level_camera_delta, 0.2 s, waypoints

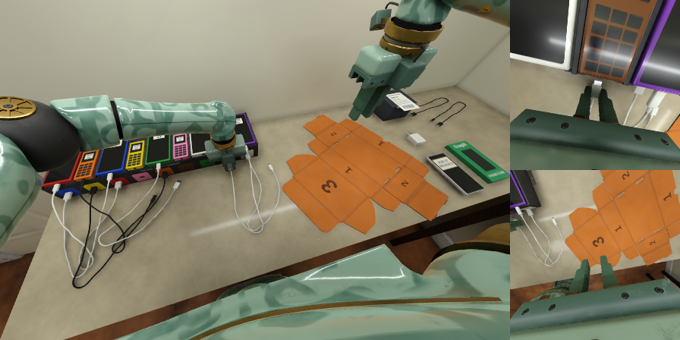R 230 234 309, 1 100 0, 96 -1 28, 21. L -86 475 337, 0 100 3, 96 0 27, 15. Base. Camera 1267, 0 83 56, 100 0 0

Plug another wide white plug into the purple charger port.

R500500500 L499500502500500500493
